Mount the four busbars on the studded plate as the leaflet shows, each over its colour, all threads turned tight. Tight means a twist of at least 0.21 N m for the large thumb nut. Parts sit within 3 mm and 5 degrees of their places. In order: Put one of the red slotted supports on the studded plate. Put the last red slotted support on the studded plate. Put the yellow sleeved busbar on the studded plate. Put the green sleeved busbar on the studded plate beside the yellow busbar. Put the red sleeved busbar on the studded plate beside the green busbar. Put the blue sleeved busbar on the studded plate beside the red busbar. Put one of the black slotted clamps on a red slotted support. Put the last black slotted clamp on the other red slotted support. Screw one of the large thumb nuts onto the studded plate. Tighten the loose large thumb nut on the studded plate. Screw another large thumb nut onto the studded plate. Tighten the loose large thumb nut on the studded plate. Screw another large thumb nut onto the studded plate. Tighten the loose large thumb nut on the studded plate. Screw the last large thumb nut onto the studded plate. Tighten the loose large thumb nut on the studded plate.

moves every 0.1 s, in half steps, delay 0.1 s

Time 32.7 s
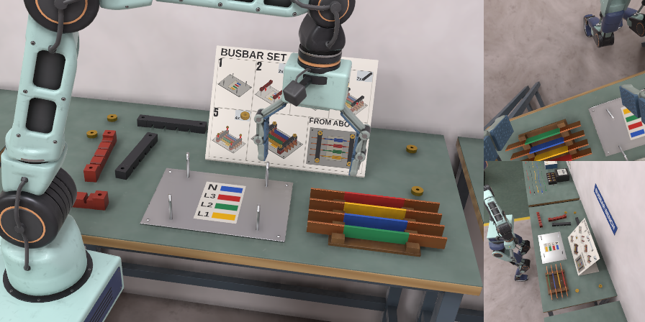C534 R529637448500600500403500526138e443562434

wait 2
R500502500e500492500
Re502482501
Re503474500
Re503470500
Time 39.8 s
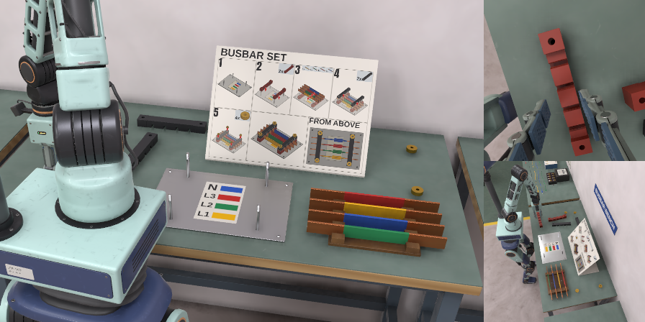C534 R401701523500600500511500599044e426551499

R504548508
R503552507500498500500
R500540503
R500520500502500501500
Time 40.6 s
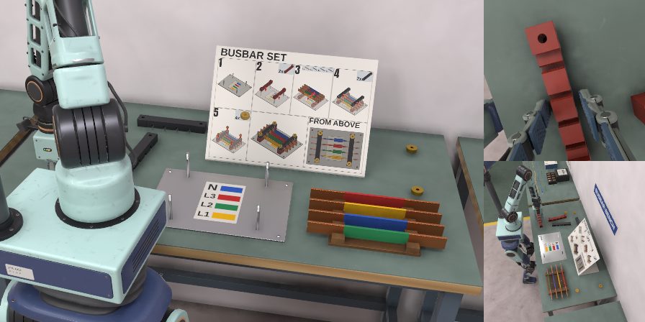C534 R401712524500600500511500599044e419558508

hold
hold
hold
hold
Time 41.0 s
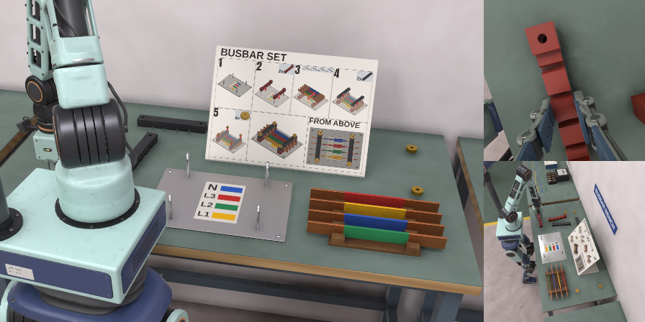C534 R401712524500600500511500599027e419558508

hold
hold
R503470500500494500500
R506436502500484500500
R519408508500468500500
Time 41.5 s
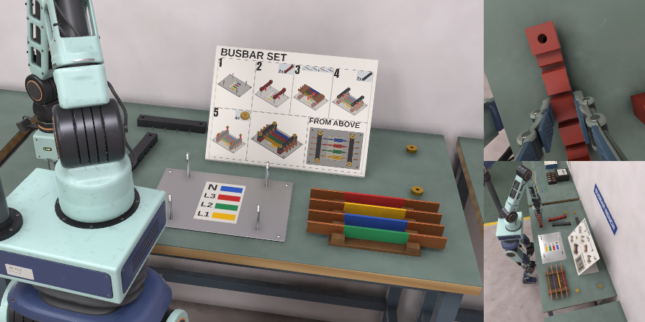C534 R402708525500600500507500600027e425553503

R537400514500452500500
R569416524500438500500
R596446530500432500500
R612476535500424500500
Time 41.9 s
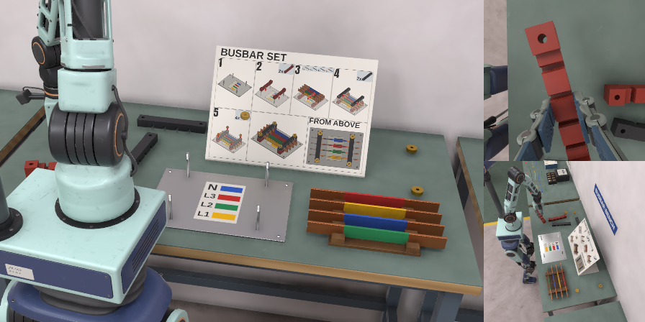C534 R413689528500600500469500595027e442545488

R624492533500418500500
R629498522501416498500
R634500511501418498500
R626500501501428498500
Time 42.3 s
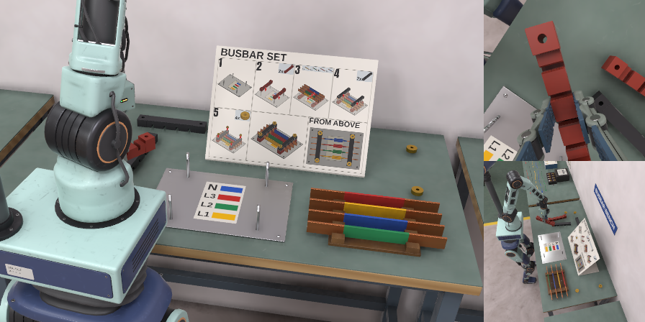C534 R439687534499600500420500560027e455546485

R617500494501438498500
R600502490502452497500
R580506490502468497500
R551512494500482497500
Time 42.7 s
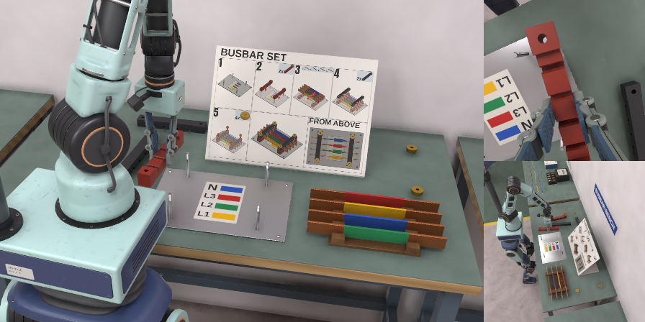C534 R463688532499600500403499524027e465547481

R528518498
R512514501
hold
R500500500
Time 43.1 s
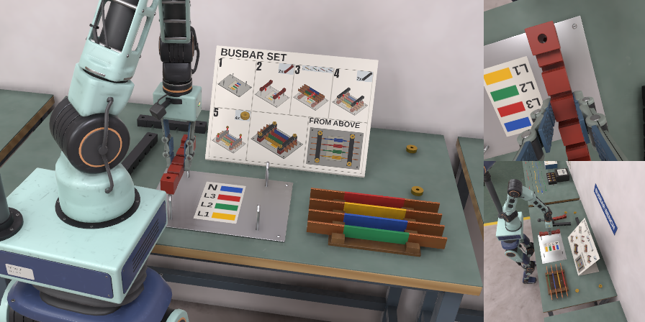C534 R469691531500600499402500518027e468549483

hold
hold
hold
hold
R498498499500498500500
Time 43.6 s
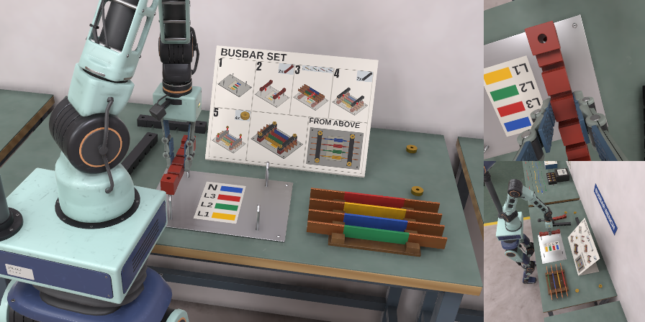C534 R469691531500600500402500518027e468549483

R500500497500496500500
R499502494498496499500
R500504497
R498504499
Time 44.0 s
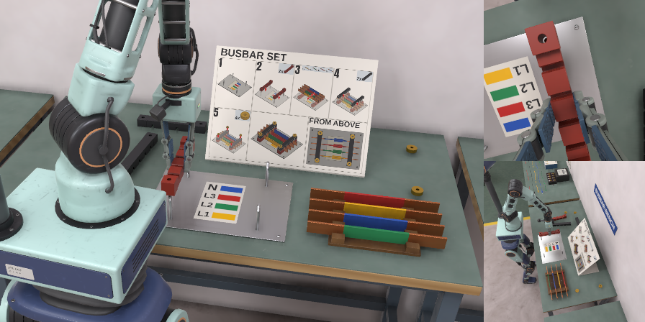C534 R468692531501600499401501516027e468549483

R500506500
R500508500
R500510500
R500508500
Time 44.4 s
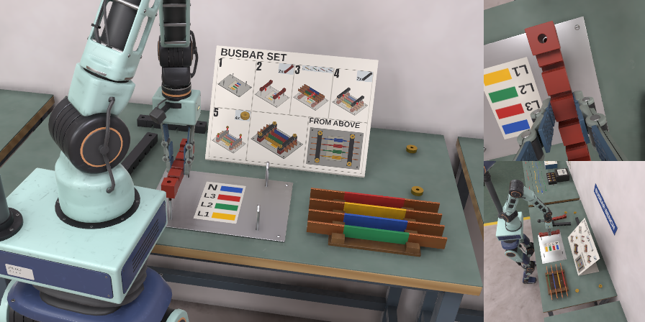C534 R468694531501600499401501516027e469550485

R500504500
hold
hold
hold
R498524499
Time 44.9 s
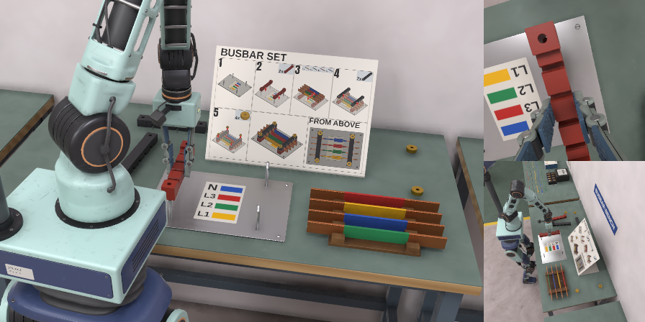C534 R468695531501600499401501516027e469550486

R498552499
R500564500
R500560500
R498546499
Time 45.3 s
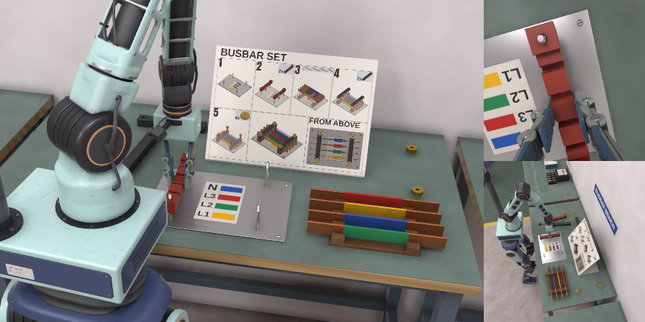C534 R468707531500600499401501516027e473557498

R498528499
R500512497
hold
hold
R500498500
